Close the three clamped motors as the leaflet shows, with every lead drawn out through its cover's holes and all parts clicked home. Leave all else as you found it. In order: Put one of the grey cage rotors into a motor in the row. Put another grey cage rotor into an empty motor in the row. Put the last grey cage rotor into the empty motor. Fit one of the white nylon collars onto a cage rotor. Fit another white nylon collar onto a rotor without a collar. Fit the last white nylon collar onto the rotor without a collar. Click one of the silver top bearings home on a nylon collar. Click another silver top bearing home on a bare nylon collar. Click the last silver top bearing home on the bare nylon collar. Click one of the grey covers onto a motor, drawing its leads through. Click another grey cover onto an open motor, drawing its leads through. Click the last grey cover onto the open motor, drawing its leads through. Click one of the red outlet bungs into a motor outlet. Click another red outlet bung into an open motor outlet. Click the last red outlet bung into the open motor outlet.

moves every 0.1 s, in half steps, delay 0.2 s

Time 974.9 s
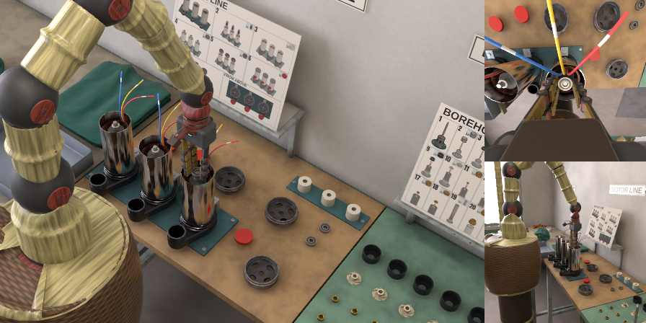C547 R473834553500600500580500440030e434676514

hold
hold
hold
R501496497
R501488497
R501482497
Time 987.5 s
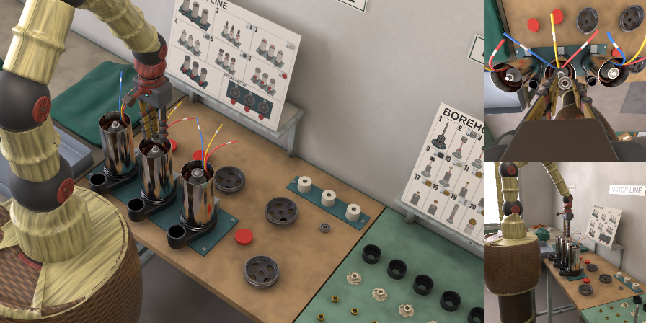C547 R444821575501600499580499439030e417670517

R498520501
R501510497
R501502497
hold
hold
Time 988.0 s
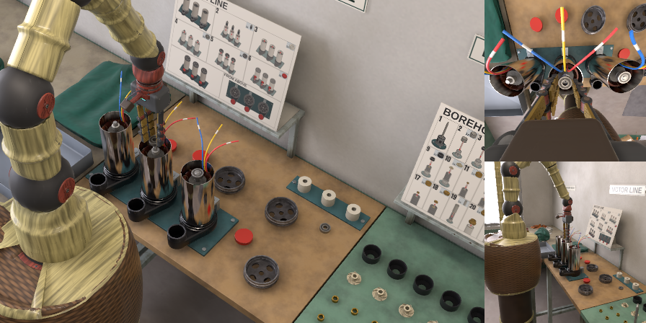C547 R443826576500600500580500440030e418673520

hold
hold
R502498495
hold
hold
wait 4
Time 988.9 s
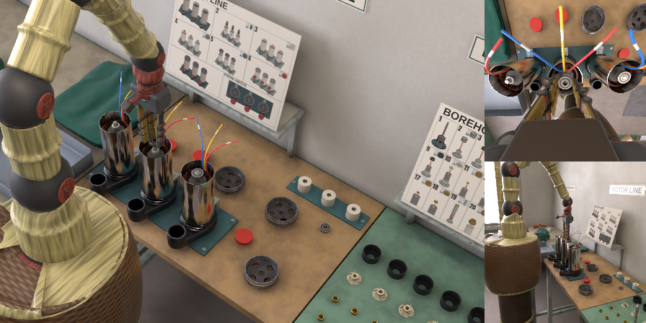C547 R444827576500600500580500440030e418673520

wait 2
R501502497
R500506496
R500512496
R500512496
R501514497
R501514497
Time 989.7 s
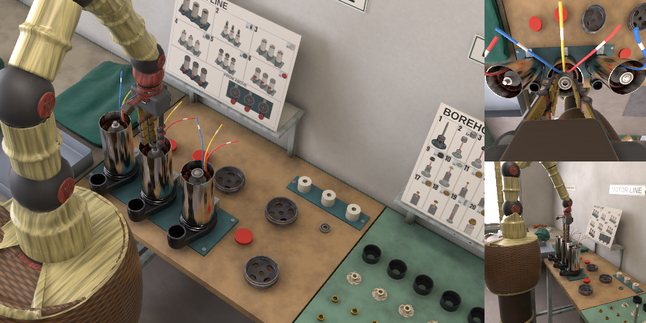C547 R443829575500600500580500440030e419674522

R501512497
R501510497500500500510
R501504497500500500508
R500500496
hold
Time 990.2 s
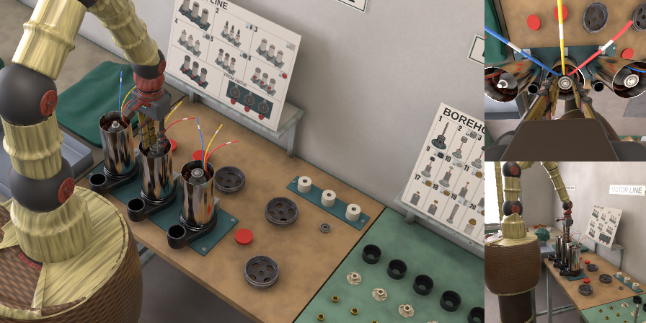C547 R444832576500600500580500440030e420676524

hold
hold
hold
R501492497
R501486497
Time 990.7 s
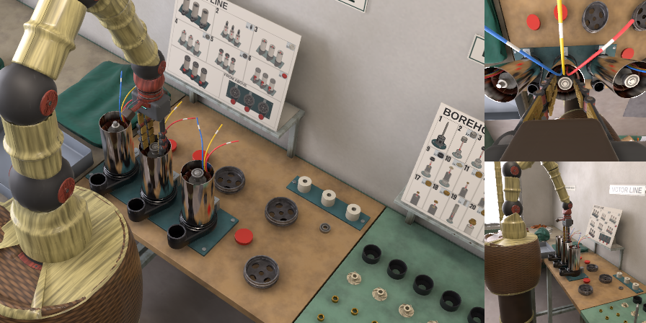C547 R444833576500600500580500440038e420676524

R501482497
R501484497
R502488499
hold
hold
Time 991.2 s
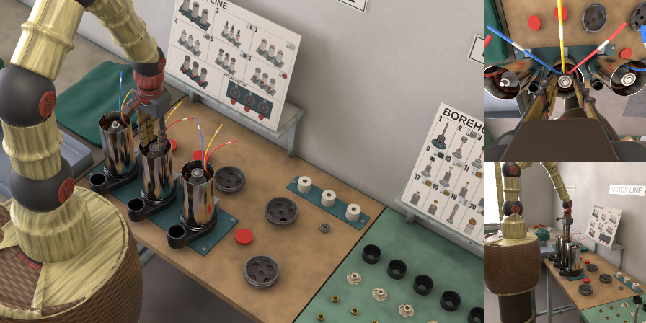C547 R444830576500600500580500440038e419674523

R501498497500500500476
hold
hold
R500496496
hold
hold
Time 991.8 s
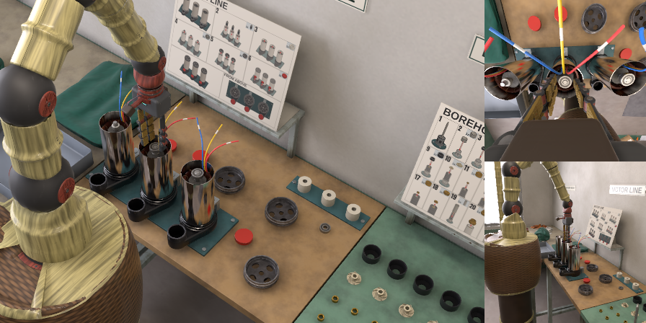C547 R444830576500600500580500440034e419674523

hold
hold
R501498497
R501504497
R501512497
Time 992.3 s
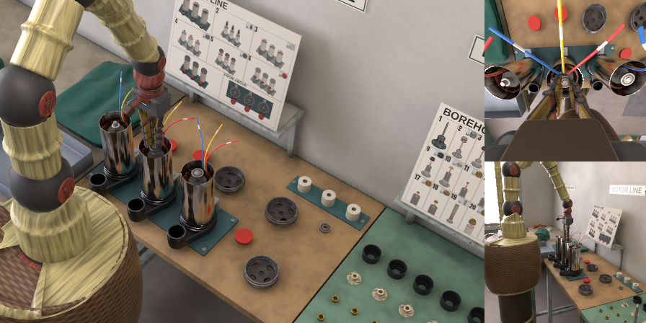C547 R444830576500600500580500440014e419674523

R500514496
R500512496
R498516492
R498518492
hold
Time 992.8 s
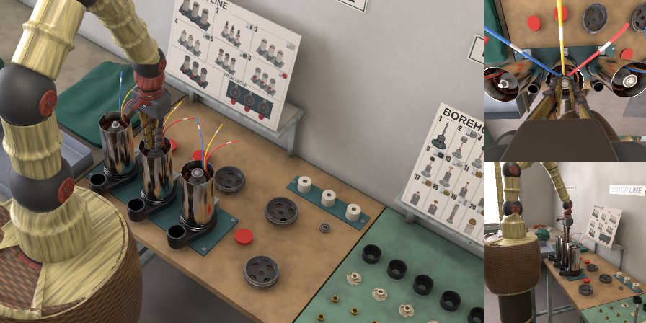C547 R444832576500600500580500440014e420675524

R499520494
hold
hold
R498508492500500500508
R498494492
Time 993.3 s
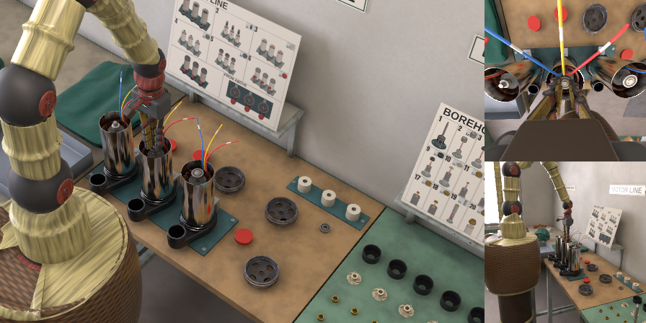C547 R444832576500600500580500440014e420676524

R499472494
R502444495
R506422494
R512416493500500500532
R533418493
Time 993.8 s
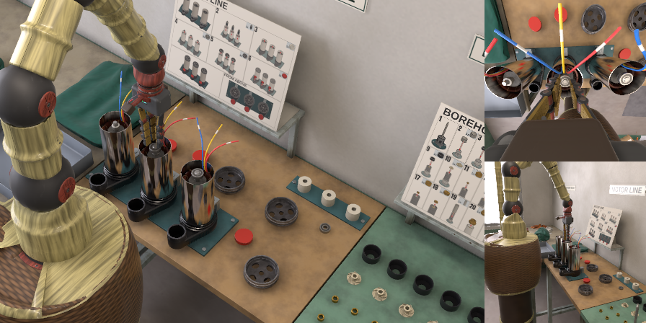C547 R444825576500600500580500440022e417671517

R557424491
R583440488
R600458486
R608474484
R609482483
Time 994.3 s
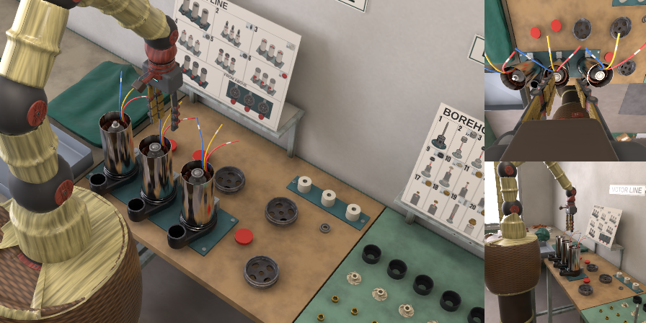C547 R457806574500600501580501440054e418666509

R609488483
R610494485
R609502486
R604508486
R592512488
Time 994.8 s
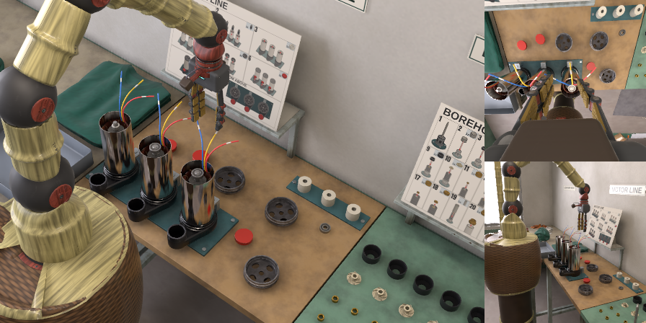C547 R486803571499600501580501440054e431669512

R580516488
R577520487
R581526485
R580532483
R579538481
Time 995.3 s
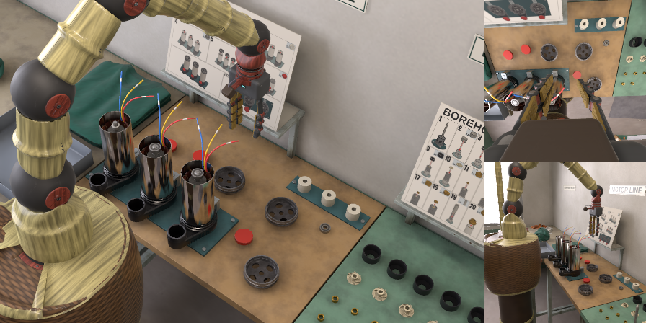C547 R508807568499600500580501440054e445676515

R582546480
R585554476
R585560476
R584564474501498497500
R581568473
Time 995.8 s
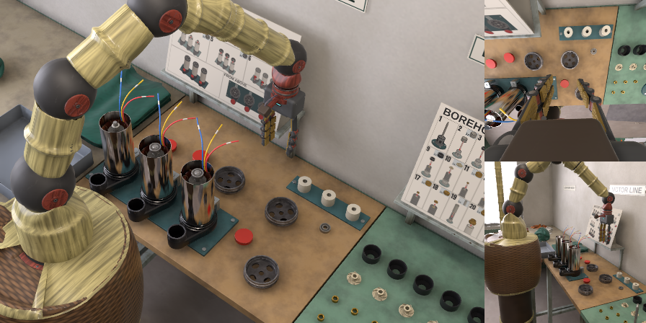C547 R531819563499600500580501440054e462689518

R579570473
R577570474
R574574473
R564580476
R555588479
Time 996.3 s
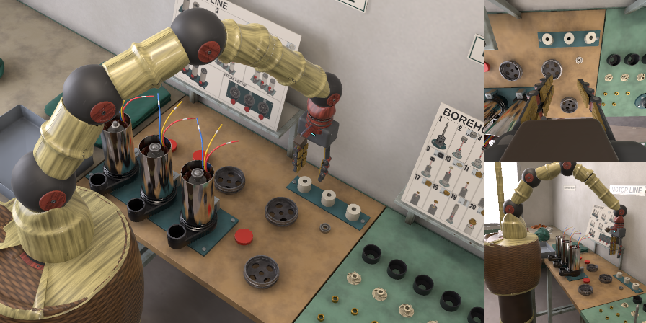C547 R552838556499600500580501440054e480707518

R540596485
R527602487
R514596492
R505580497
R499556498
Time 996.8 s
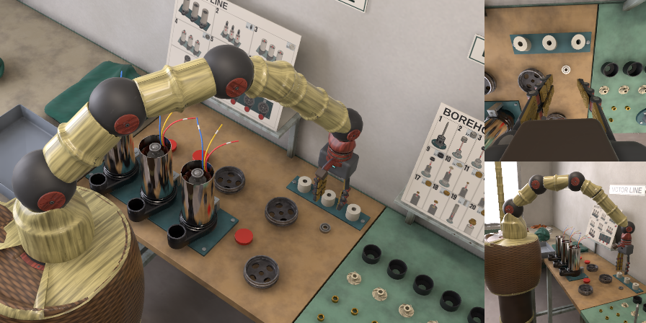C547 R565862552499600500580501440054e491728519

R497534499
R497514499
hold
hold
hold
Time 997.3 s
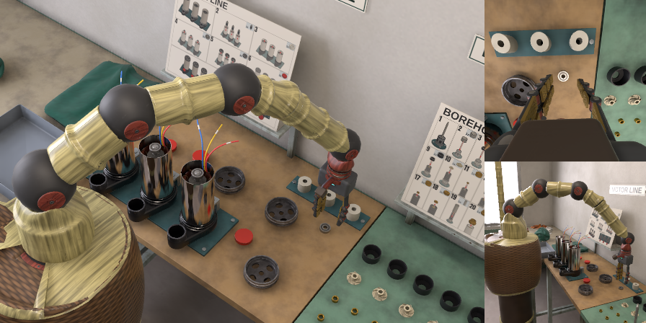C547 R566874552500600500580500440054e493735520

hold
hold
R494496501
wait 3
R496504500
R494514501
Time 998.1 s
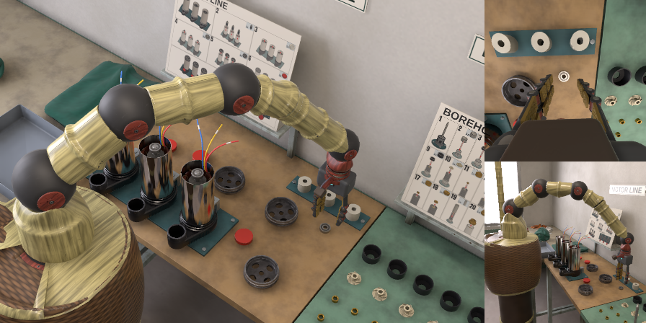C547 R565874552500600500580500440054e493735520

R490528503
R490536503
R491538500
R496532500
R496526500
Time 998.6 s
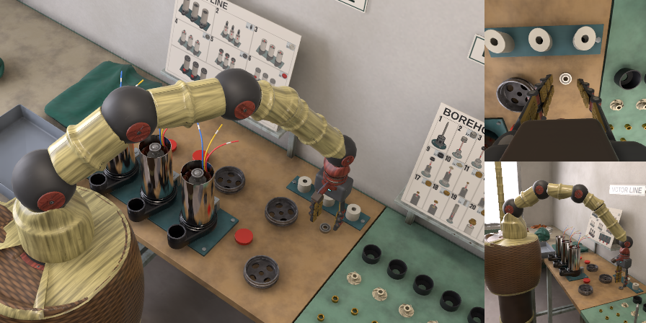C547 R564882553500600500580500440054e494741521

R496518500
R497508499
hold
hold
R497494499500500500466
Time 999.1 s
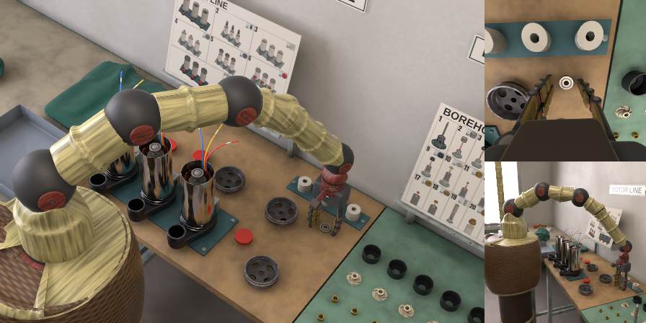C547 R564887553500600500580500440054e495745521

hold
hold
hold
hold
hold
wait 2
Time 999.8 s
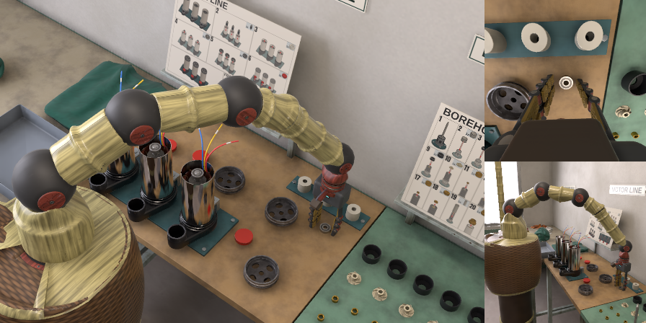C547 R564887553500600500580500440043e495745521

hold
hold
hold
hold
R496484500
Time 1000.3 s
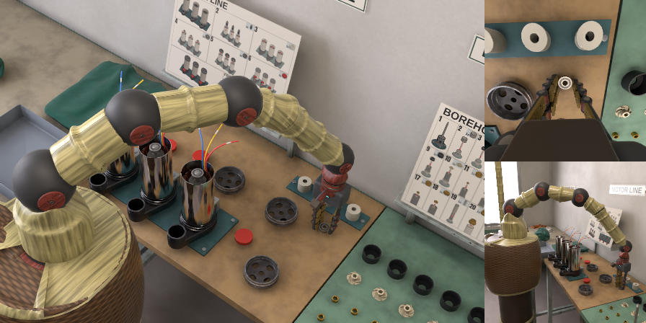C547 R564887553500600500580500440030e495745521

R496470500
R495444503
R489422504
R484400509
R475392512
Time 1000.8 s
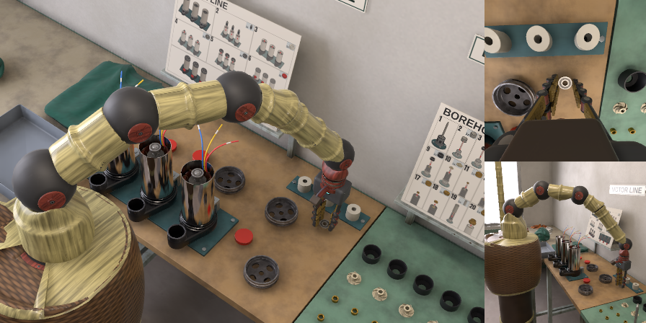C547 R563880553501600500580500440030e493736521

R461394520
R448400526
R434412534
R424422540
R416430542
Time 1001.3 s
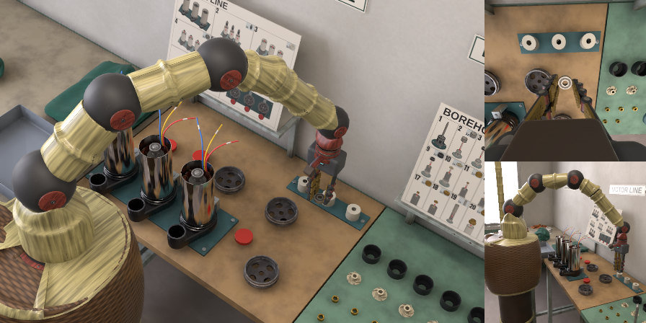C547 R554854558501600501580499440030e482713522

R414432543
R414432543
R413434541
R411436542
R411438542
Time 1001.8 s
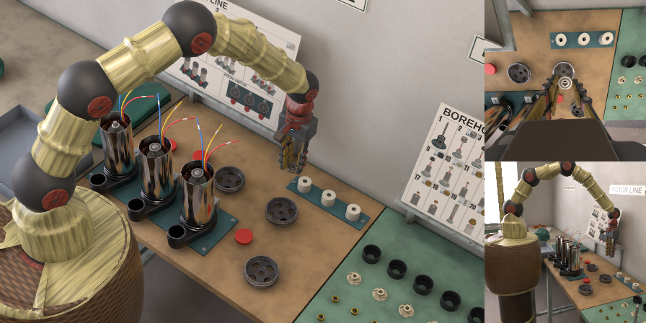C547 R533836569501600500580499440030e465696525

R411438542
R409440541
R405442539
R403446535
R402448534
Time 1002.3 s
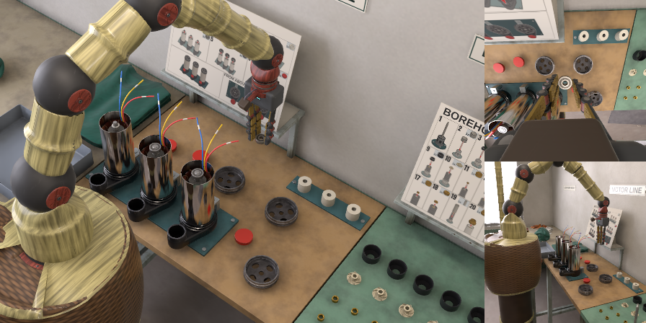C547 R510821580501600500580499440030e448683525

R402452529
R403456526
R407464522499502503500
R422472516
R441480510
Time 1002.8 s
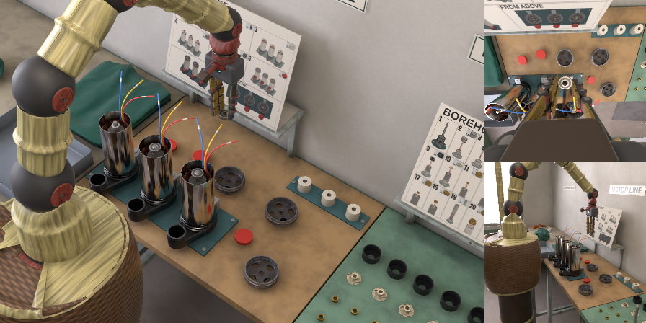C547 R485809589501600500580499440030e432674523

R459486504
R467490502
R455488505
R433486507
R409486509
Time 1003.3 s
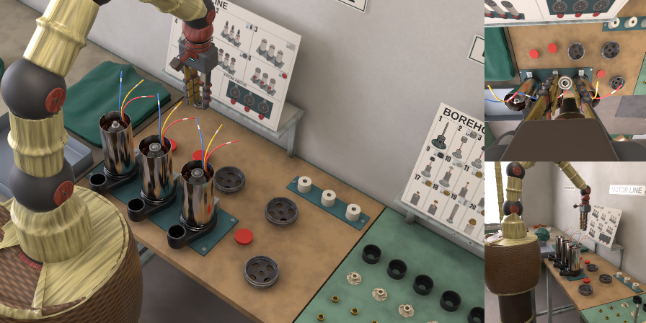C547 R471805591500600500580500440030e426672522

R394488511
R389494514
R390502513
R391508510
R390514508
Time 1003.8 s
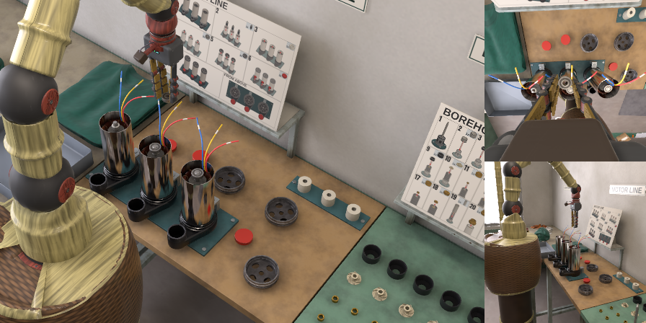C547 R446804595501600500580499440030e414669520

R395526508
R403540506
R425558505
R449568503
R474564498
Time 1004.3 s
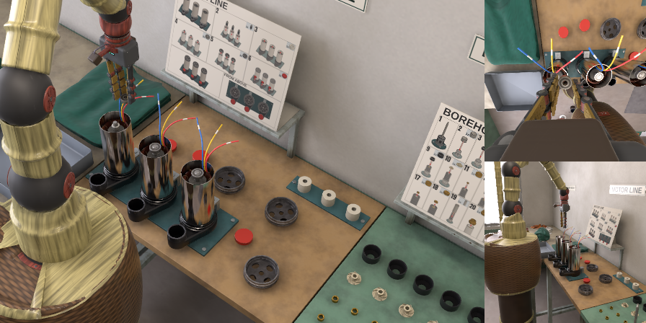C547 R419811598501600499580499440030e406671525

R490548499
R498532497
R500522496
R498510497
hold
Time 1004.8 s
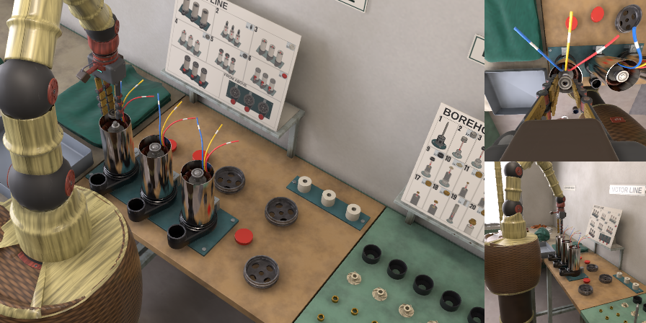C547 R413825599500600500580500440030e405676532

hold
hold
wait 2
R502498495
R503498494
hold
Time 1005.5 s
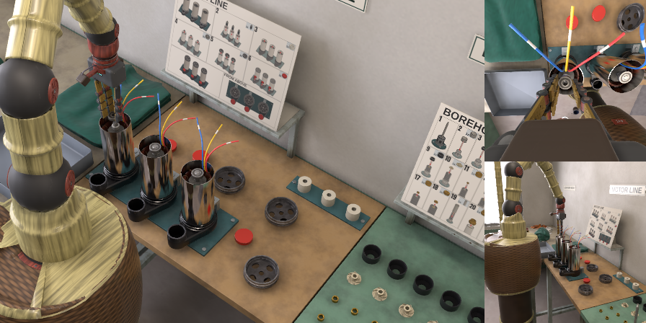C547 R413826599500600500580500440030e405677533

R503496496
hold
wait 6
R500500496
R500506496
R500510496
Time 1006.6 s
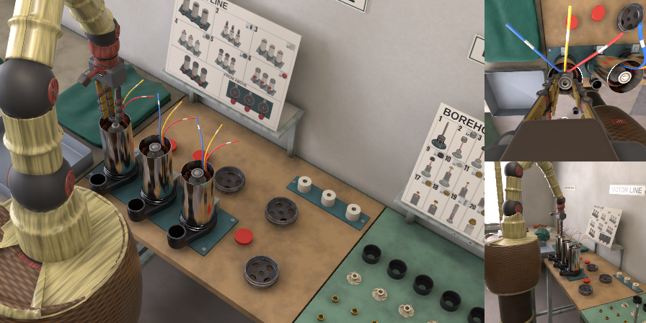C547 R414827598500600500580500440030e406677533

R501512497502500499500
R501514497
R500514496
R500512496
R501510497500500500510
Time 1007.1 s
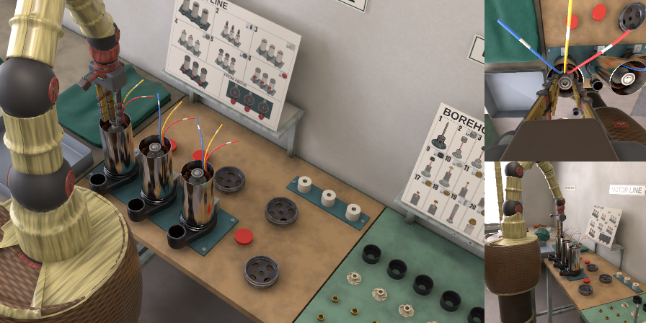C547 R414831598500600500580500440030e406679535

R501504497500500500508
hold
hold
hold
hold
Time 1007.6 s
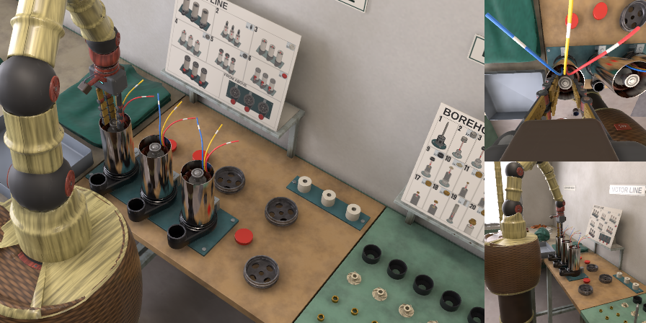C547 R414833598500600500580500440030e406679536

hold
hold
hold
R501490497
R501484497
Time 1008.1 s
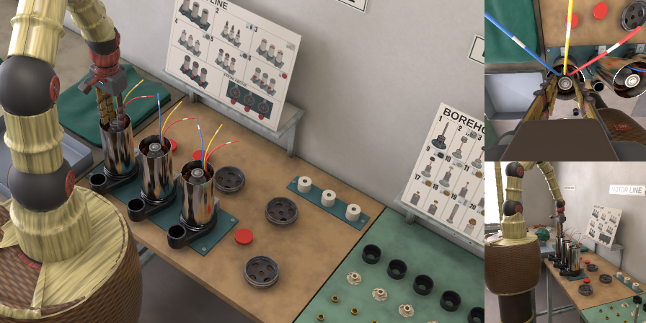C547 R414833598500600500580500440038e406680536

R501482497
R501482497
hold
hold
hold
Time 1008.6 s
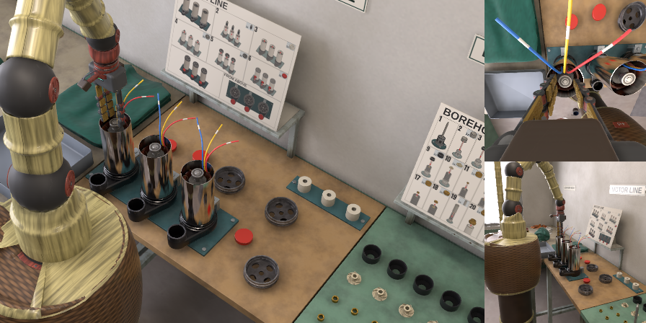C547 R414829598500600500580500440038e406678534

R501496497500500500476
hold
hold
hold
hold
hold
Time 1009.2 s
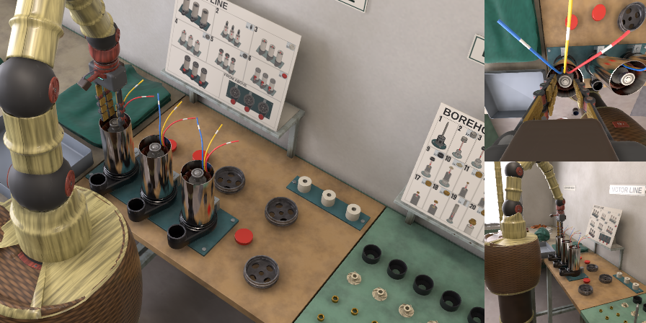C547 R414830598500600500580500440036e406678534

hold
hold
hold
hold
R501502497
R501508497
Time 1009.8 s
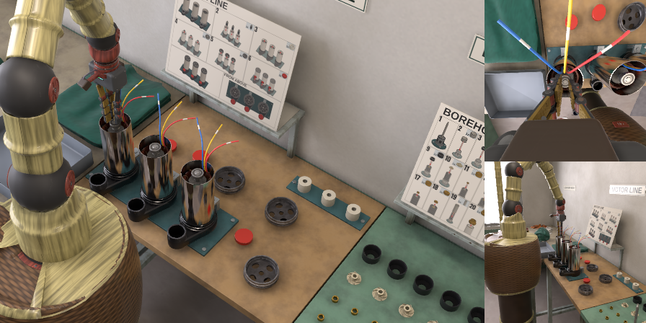C547 R414830598500600500580500440014e406678534

R500514496
R500512496
R499512494
R501516493
R501518493
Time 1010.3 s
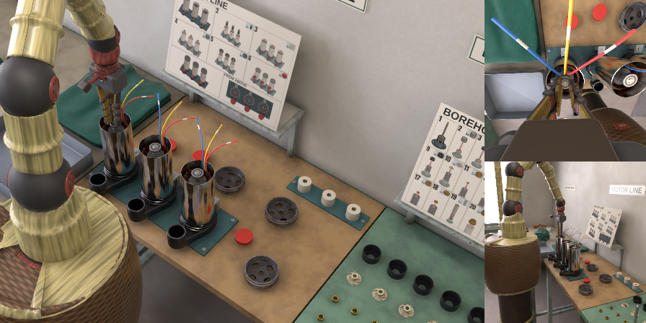C547 R414831598500600501580500440014e406679536

hold
hold
hold
R501506493500500500508
R501492493
R500468496500502500500
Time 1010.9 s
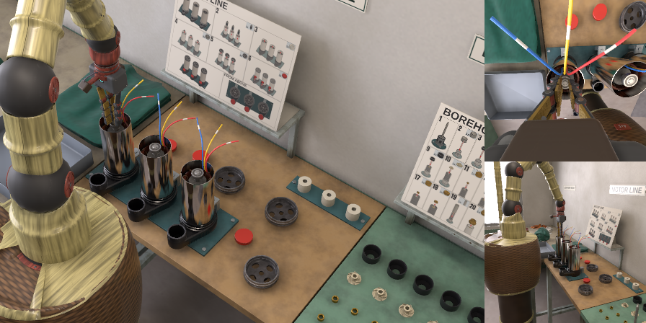C547 R414832598500600500580500440014e406679536

R502440499
R506422499501506497500
R514418497500512496540
R536420503499518494540
R558430509499524494540
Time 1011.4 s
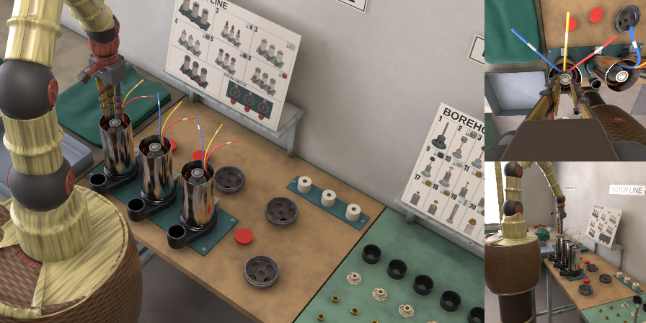C547 R415820598501600500578499437023e405672527

R572450515499524494540
R576470513499522494540
R577484512498520492540
R579490511500520491540
R585500510500522491540
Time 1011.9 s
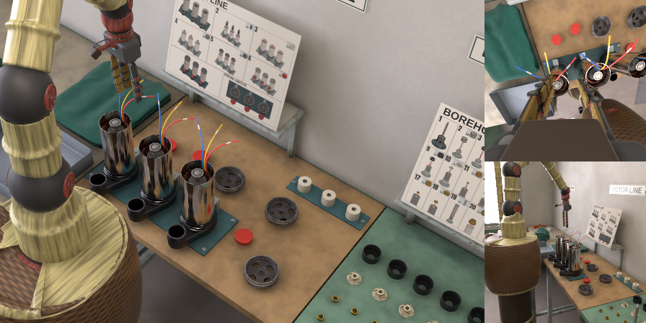C547 R431807602506600499564495423063e410670525

R595508511501526490540
R604522514501528490535
R606532514503528489500
R603544512503528489500
R593552508503528489500
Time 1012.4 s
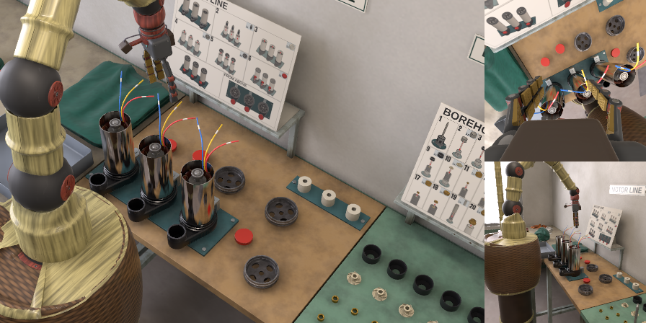C547 R455809606513599497544491411107e419676533

R578558500503524489500
R560558497503520489500
R540548494504516491500
R526538493503512494500
R520540491503512494500
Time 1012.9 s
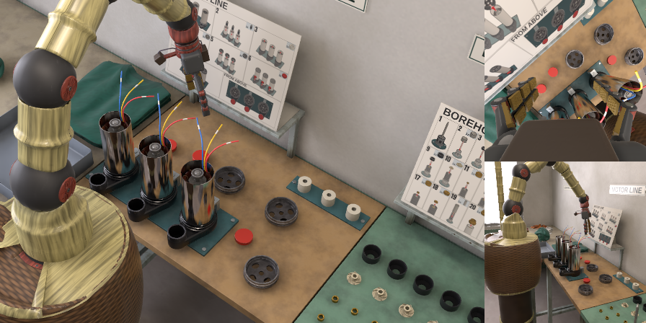C547 R476824607519598494522490403120e429686541

R520552487503514494500
R522572481505518493500
R521588477506524490500
R519600469506526490500
R520602466508526489500
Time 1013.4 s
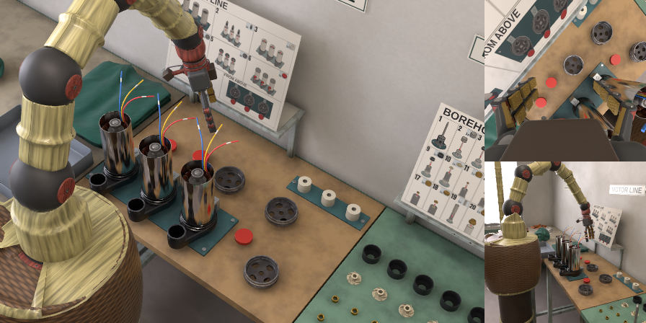C547 R482839605524597494507492401120e434696547

R527594462508526489500
R535580460508524489500
R542560465507520492500
R543542470506516494500
R531528481504508495500
